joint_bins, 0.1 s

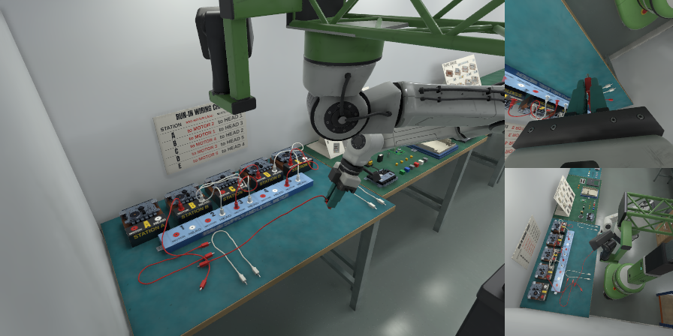R joints 127 90 -132 133 -98 49 116, 440 -140 198, 16 34 -93, -91 42 0, 12. Torso joints 535. Base. Camera -74 448 812, 73 -43 -53, -54 -84 -5

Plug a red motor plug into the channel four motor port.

116 121 135 121 131 129 139 0 128 128 128 128
